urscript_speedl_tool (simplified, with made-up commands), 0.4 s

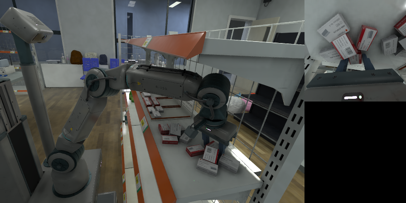R 222 309 389, 30 93 23, -60 0 80, 44. Base. Camera 1280, 2 38 93, 100 -5 0

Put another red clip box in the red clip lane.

speedl(in_tool([0.000, 0.000, 0.000, 0.00, 0.00, 0.00]), a=5)
rq_move(188)
set_base([0.000, 0.000, 0.000])
